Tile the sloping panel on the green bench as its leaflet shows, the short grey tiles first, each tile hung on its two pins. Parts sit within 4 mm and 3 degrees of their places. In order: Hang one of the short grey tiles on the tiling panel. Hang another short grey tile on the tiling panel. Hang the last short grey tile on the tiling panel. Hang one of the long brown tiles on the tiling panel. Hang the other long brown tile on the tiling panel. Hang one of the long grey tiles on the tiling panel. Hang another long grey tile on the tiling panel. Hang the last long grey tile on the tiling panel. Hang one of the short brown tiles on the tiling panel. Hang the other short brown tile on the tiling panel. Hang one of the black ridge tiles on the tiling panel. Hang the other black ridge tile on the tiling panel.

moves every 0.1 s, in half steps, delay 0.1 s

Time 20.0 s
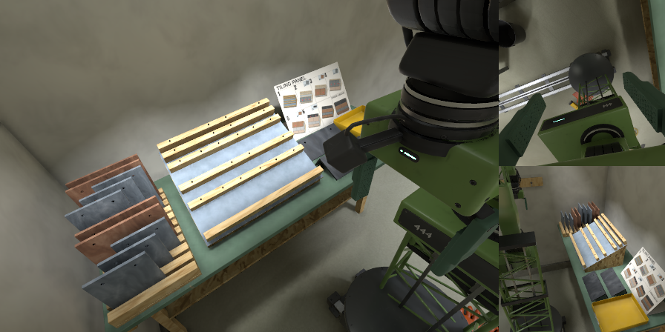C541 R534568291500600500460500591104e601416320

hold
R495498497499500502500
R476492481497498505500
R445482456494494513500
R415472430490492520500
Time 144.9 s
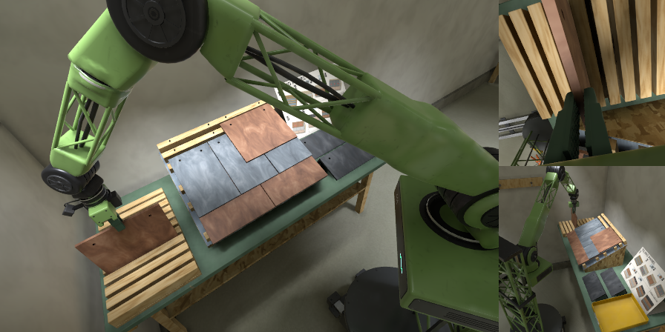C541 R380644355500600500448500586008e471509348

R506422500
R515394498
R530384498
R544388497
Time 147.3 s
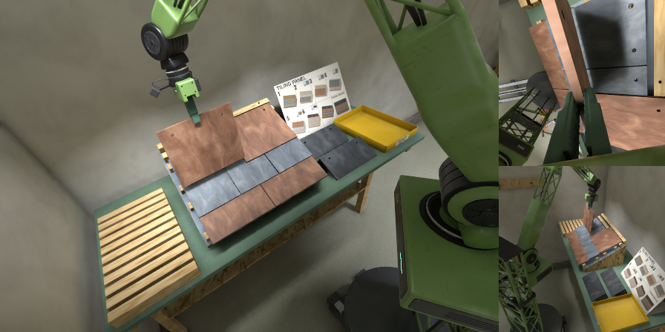C541 R444595413507599488449514585008e525467378

hold
hold
R498506506
R495520511
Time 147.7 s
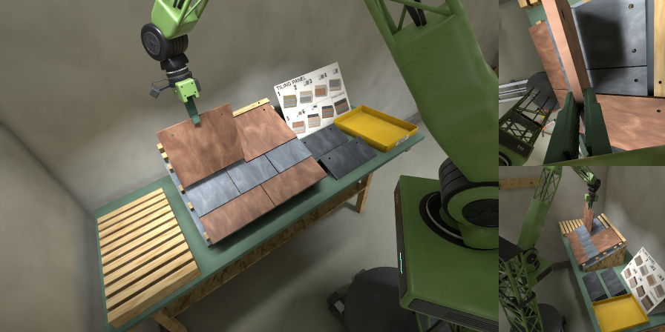C541 R444596412507599489448513585008e525467378

R489526518497500497500
R486522523495500497500
R477516539493500496500
R468512556493500496500
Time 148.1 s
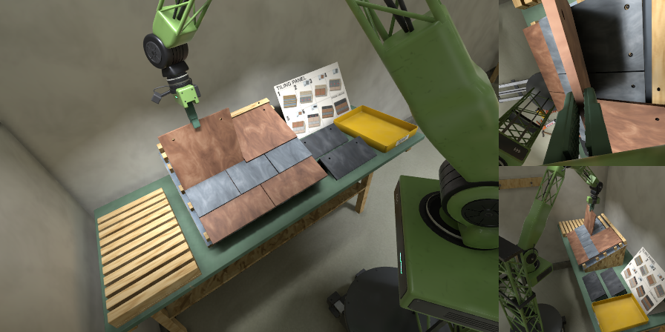C541 R441602417509599485449517584008e520471382

R459522568493500496500
R458532572495500497500
R458542570495500497500
R462552564495500497500
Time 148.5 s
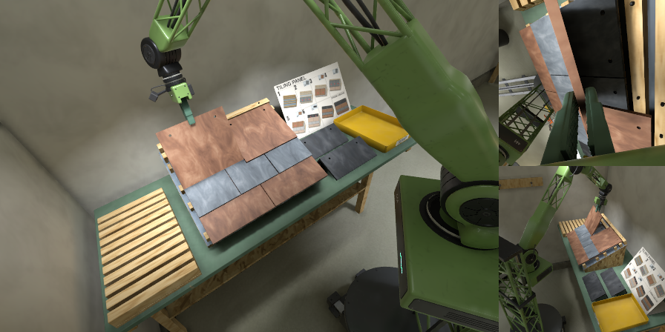C541 R433606430514596476450528582011e510483394

R465560559495500497500
R468562551495500497500
R474554543496500499500
R482544530498500499500
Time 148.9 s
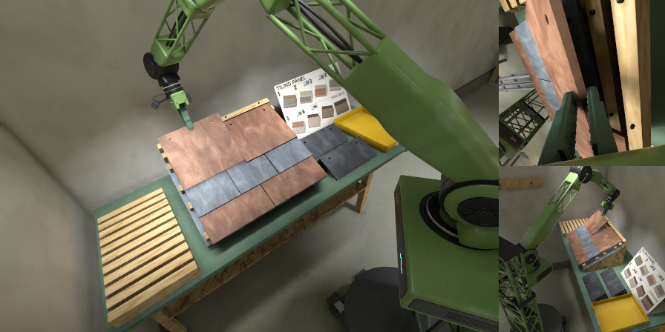C541 R426620443520592467452538579016e497503410

R488534522500500500500
R490528516500500500500
R493518511
R497510503507500504500
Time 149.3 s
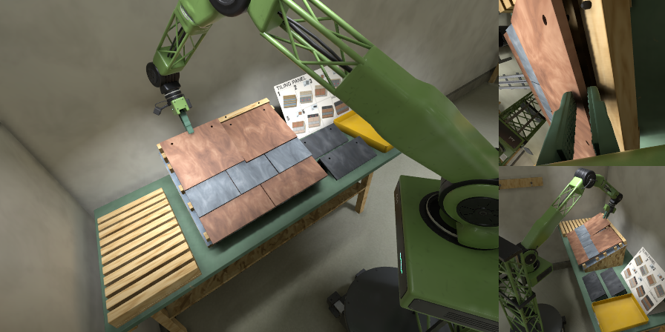C541 R424626446522591464453542577016e493509414

hold
R499500502
hold
hold
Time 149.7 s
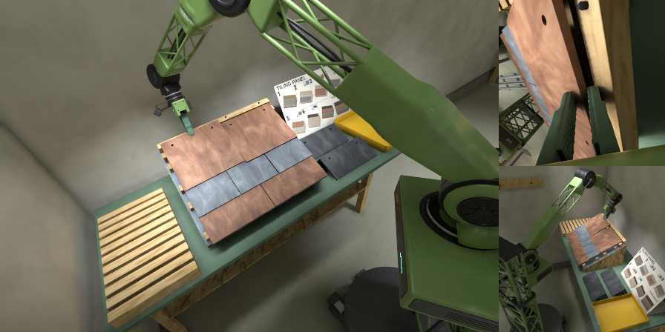C541 R424627446521592466452540578016e493509414

hold
hold
R499500504501500502510
R499500504501500502505
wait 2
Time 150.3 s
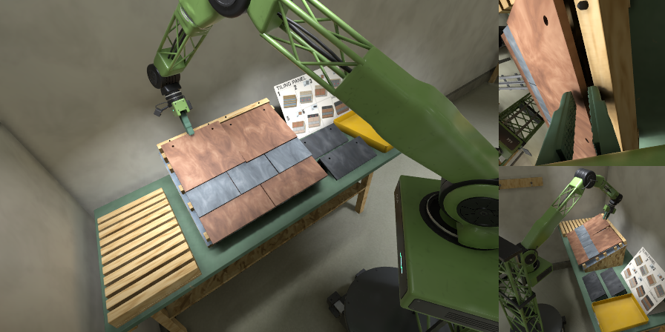C541 R424626446521591465452540578021e493509414

hold
hold
R503488497502500501500
R508476486504500501500
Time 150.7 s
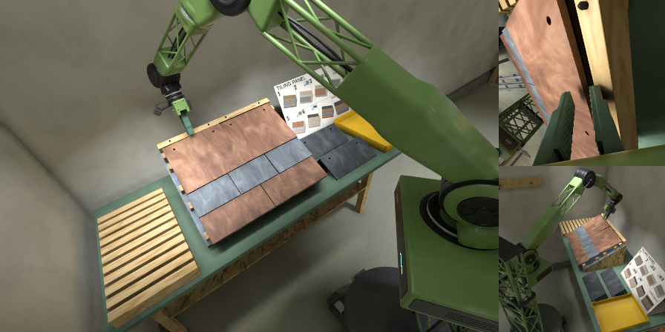C541 R424626446520592466452540578021e493509414

R523484461507500504500
R534502437512500508500
R539520424516500510500
R542530420516500510500
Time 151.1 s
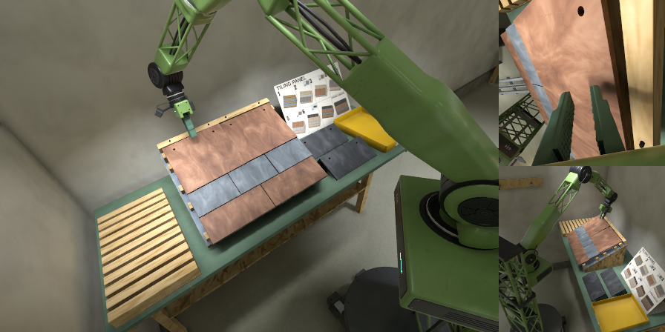C541 R429625436517595472451532581022e498499407

R544536421516500510500
R543536418518500509500
R543534418518500509500
R542536420518500511500
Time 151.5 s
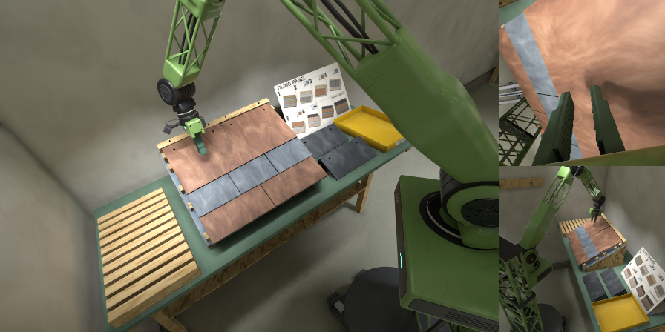C541 R439633418509598485449517584022e503488393

R544534421518500511500
R542536420516500510500
R535542433514500508500
R525550453512500508500
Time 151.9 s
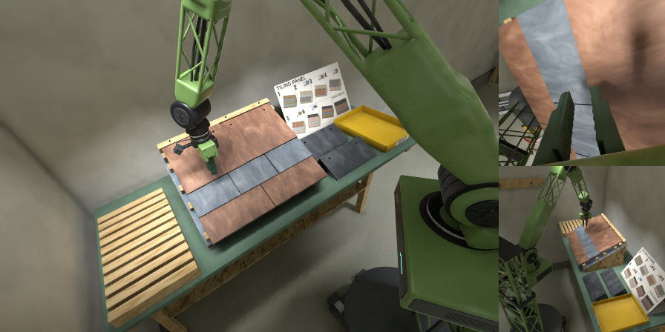C541 R449642400500600499448501585022e505481378

R510550478507500504500
R499544502504500501500
R493532511
R494520509
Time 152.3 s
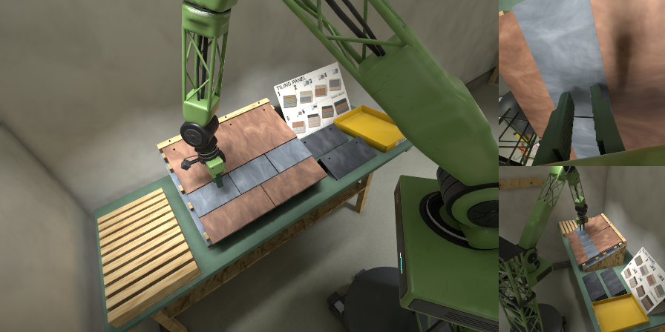C541 R449652398498600503448496585022e499485378

hold
hold
R500500500
hold
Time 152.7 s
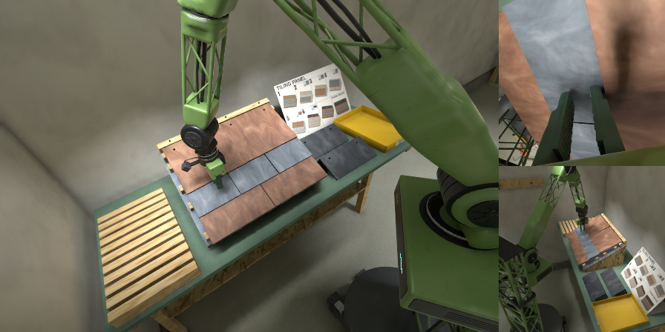C541 R449653399498600503448496585022e498486379

R499500502
R497496505
R494496509
R495498509
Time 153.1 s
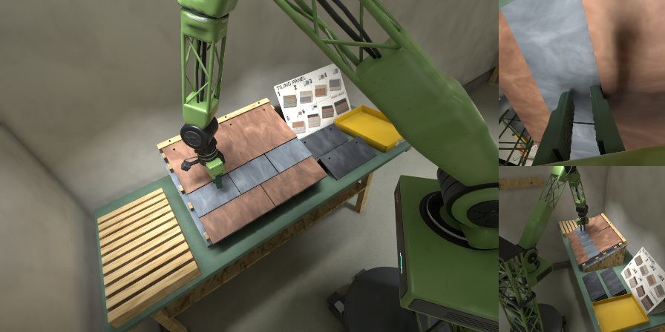C541 R448652400498600503448496585021e498486379

R496498507
R496496507
R495496509
hold
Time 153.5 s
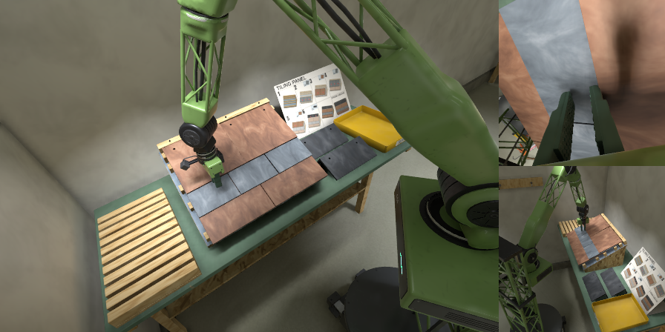C541 R448652400499600503448497585021e499486379

hold
hold
R503488495
R510474486
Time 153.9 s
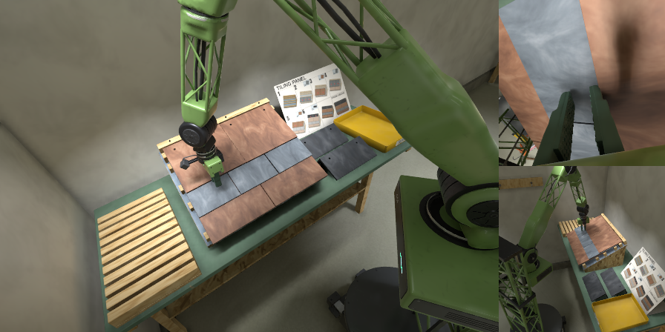C541 R448652400498600503448497585021e499486380

R519456476495504503500
R525450476486506505500
R524456488479510507500
R518468501475512508532
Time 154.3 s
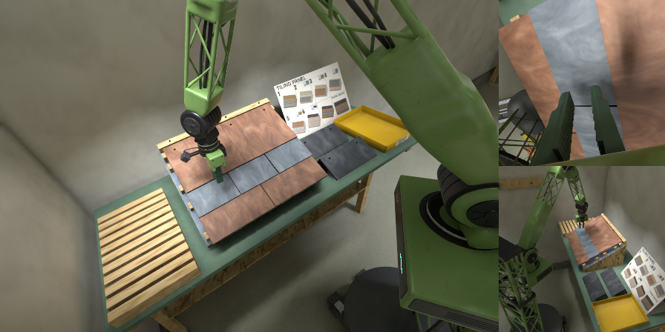C541 R453641396495600495452502588022e509478378

R515474506473514509500
R517472507470516511500
R517468507470516511500
R514468508470514511500
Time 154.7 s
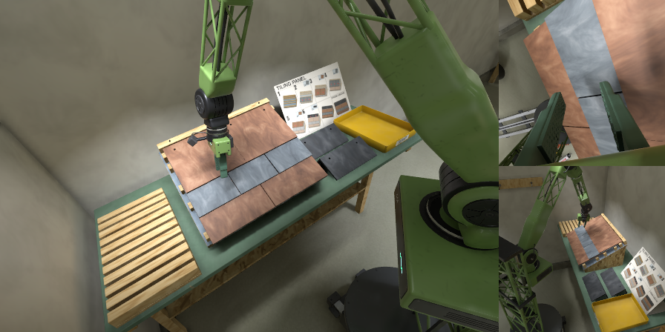C541 R456636397487597478460516590052e515475384

R514470508470514511500
R516470509470516511500
R516468509470516511500
R514466508470516511500
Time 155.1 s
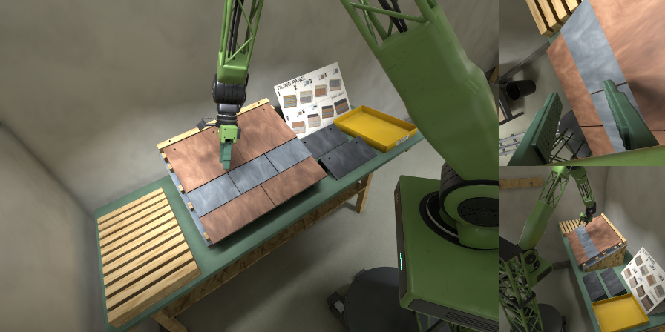C541 R459628399475587457470535589054e524473394

R512468509473514509500
R512470509475512510500
R511476507479510507500
R507486506486508505500
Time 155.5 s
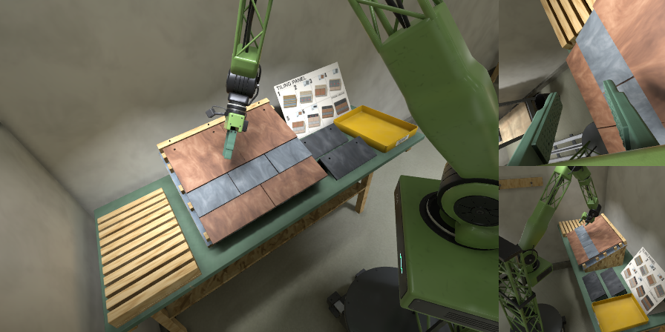C541 R462622401465577446475548584054e528473400

R504494501491504504500
R502498501496500501500
hold
hold
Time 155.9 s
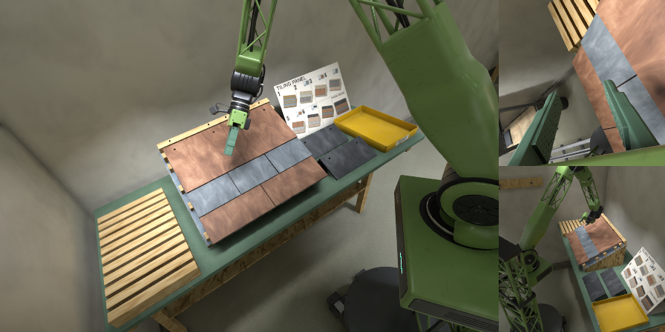C541 R462621401463573443476552582054e529473402

hold
B500500496
B500500488
B500500479
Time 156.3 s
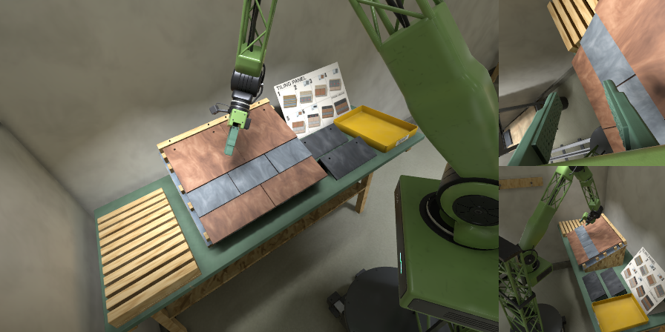C541 R463621403462573443477552582054e530473403

B500500469
B500500460
B500500452
B500500445
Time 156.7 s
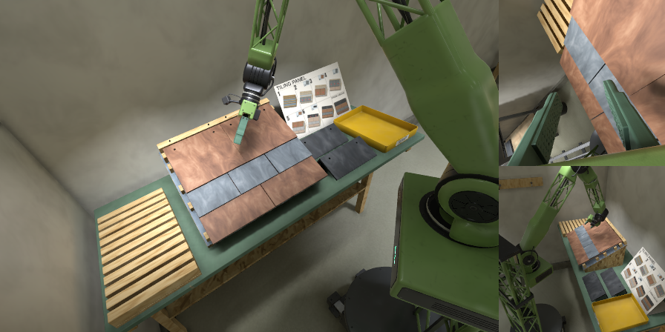C541 R471621419457573448485552584054e536473411

B500500438
B500500432
B500500427
B500500423
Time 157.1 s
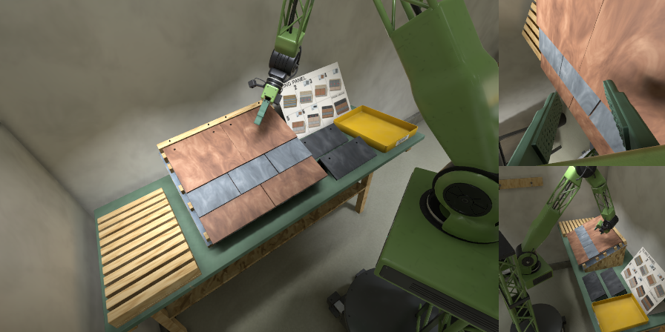C541 R494621450446573458504552585054e558473429

B500500421
B500500420
B500500420
B500500420
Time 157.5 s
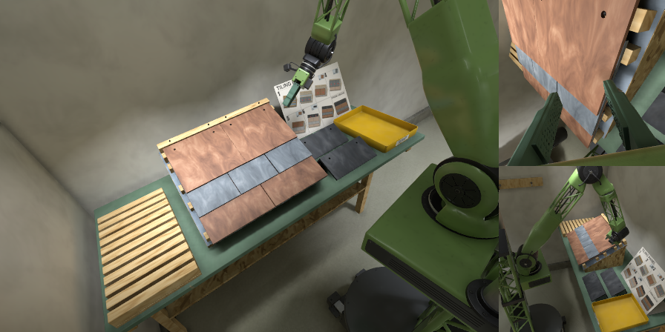C541 R527621478438573473525552582054e583473442

B500500423
B500500426
B500500431
B500500437
